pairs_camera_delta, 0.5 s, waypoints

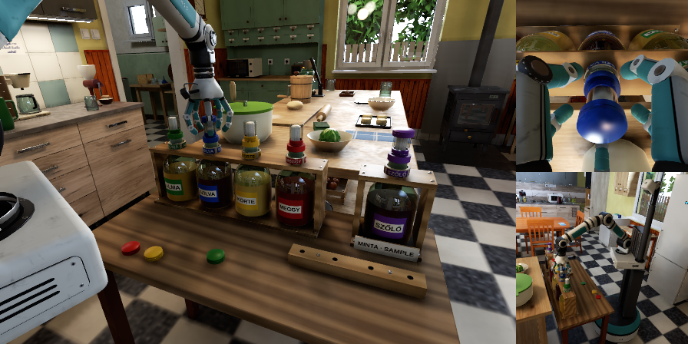R -151 -139 868, 3 92 40, -21 -38 90, 78, tips 0 -47 146, 45 -15 147, 28 38 146, -27 38 146, -44 -14 146. Base. Camera 491, -3 -92 -40

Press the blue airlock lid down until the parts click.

position x=+2 y=+63 z=+27 rotation rx=+0.0 ry=-0.5 rz=-0.1 grip=+1 thumb thumb_x=+0 thumb_y=+0 thumb_z=+0 index index_x=+0 index_y=+0 index_z=+0 middle middle_x=-1 middle_y=+0 middle_z=+0 ring ring_x=+0 ring_y=+0 ring_z=+0 little little_x=+1 little_y=+0 little_z=+0 | base forward=+0 left=+0 turn_left=+0.0
